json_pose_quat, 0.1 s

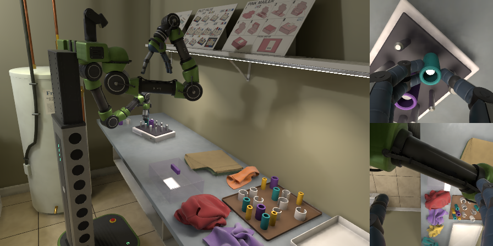R 233 -344 1449, 0 0 -100, 100 0 0, 126, tips 0 -75 146, 12 74 147, -12 74 147. L 555 339 962, 0 0 -100, 72 69 0, 22, tips 0 20 145, 12 -19 146, -12 -19 146. Base. Camera -396 -1380 1590, 59 74 -32, 79 -61 5
{"right": {"position": [0.233, -0.344, 1.449], "rotation": [0.001, -0.707, -0.707, 0.001], "gripper": 0.126, "thumb": [0.000, -0.075, 0.146], "index": [0.012, 0.074, 0.147], "middle": [-0.012, 0.074, 0.147]}, "left": {"position": [0.555, 0.339, 0.962], "rotation": [0.001, 0.393, 0.919, 0.000], "gripper": 0.022, "thumb": [0.000, 0.020, 0.145], "index": [0.012, -0.019, 0.146], "middle": [-0.012, -0.019, 0.146]}, "base": [0.000, 0.000, 0.000]}

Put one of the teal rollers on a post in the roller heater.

{"left": {"position": [0.556, 0.339, 0.967], "gripper": 0.008, "thumb": [0.000, 0.019, 0.144], "index": [0.012, -0.018, 0.146], "middle": [-0.012, -0.018, 0.146]}}
